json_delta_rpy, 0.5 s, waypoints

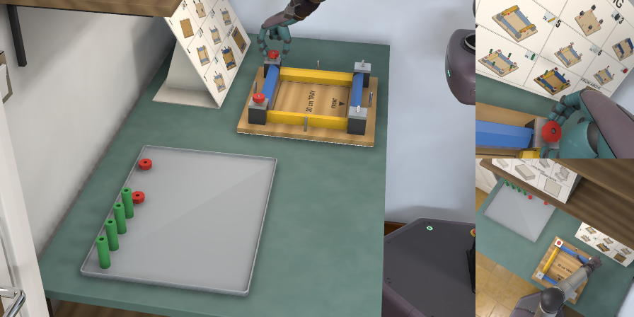R 607 -105 891, -1 0 -100, 93 -38 -1, 38, tips 15 21 124, 24 74 125, 6 73 125, -10 40 66, -22 39 59. Base. Camera 414 1660 1755, 14 -81 -57, -99 -17 0

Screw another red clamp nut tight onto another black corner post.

{"arm": {"position": {"x": 2.8, "y": -0.4, "z": 3.7}, "rotation": {"roll": 0.2, "pitch": -0.5, "yaw": 44.8}, "thumb": {"thumb_x": 0.1, "thumb_y": 0.1, "thumb_z": 0.0}, "index": {"index_x": 0.0, "index_y": 0.1, "index_z": 0.0}, "middle": {"middle_x": 0.0, "middle_y": -0.1, "middle_z": 0.0}, "ring": {"ring_x": 0.0, "ring_y": 0.0, "ring_z": 0.2}, "little": {"little_x": 0.2, "little_y": 0.0, "little_z": 0.0}}}
